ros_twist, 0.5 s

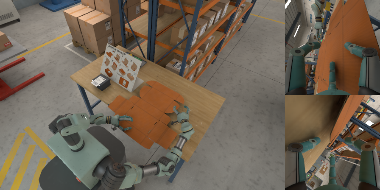R 754 -212 856, 73 61 -32, 24 20 95, 73, tips 0 -45 147, 39 23 146, -39 22 146. L 426 27 831, 60 -78 -16, -66 -37 -65, 73, tips 0 44 146, 39 -22 147, -39 -23 147. Base. Camera -48 -450 1952, 51 39 -76, 62 -78 1

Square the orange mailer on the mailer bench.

right_twist: {linear: {x: -0.008, y: 0.096, z: -0.002}, angular: {x: 0.00, y: -0.18, z: 0.05}}
right_gripper: {position: 0.074}
right_thumb: {thumb_x: 0.000, thumb_y: -0.002, thumb_z: 0.000}
right_index: {index_x: 0.000, index_y: 0.000, index_z: 0.000}
right_middle: {middle_x: 0.000, middle_y: 0.000, middle_z: 0.000}
left_twist: {linear: {x: 0.000, y: 0.000, z: 0.000}, angular: {x: 0.00, y: 0.00, z: 0.00}}
left_gripper: {position: 0.075}
left_thumb: {thumb_x: 0.000, thumb_y: 0.003, thumb_z: 0.000}
left_index: {index_x: 0.000, index_y: 0.000, index_z: 0.000}
left_middle: {middle_x: 0.000, middle_y: 0.000, middle_z: 0.000}
cmd_vel: {linear: {x: 0.000, y: 0.000}, angular: {z: 0.000}}
